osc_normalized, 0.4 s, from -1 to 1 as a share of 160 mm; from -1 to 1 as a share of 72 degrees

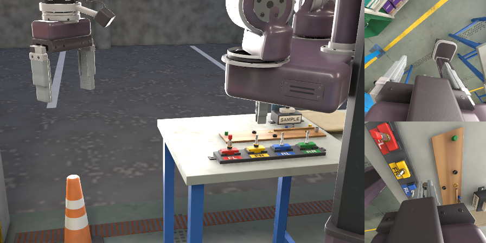R 241 -327 100, 1 -1 -100, 64 -77 1, 12. L 324 432 357, 0 0 -100, 0 -100 0, 94. Base. Camera -262 970 562, 50 -80 -33, -85 -53 1

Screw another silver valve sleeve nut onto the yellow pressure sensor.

[-0.061, 0.203, 0.065, -0.003, 0.001, 0.637, 1.00, 0.000, 0.000, 0.000, 0.000, 0.000, 0.000, -1.00, 0.000, 0.000, 0.000]
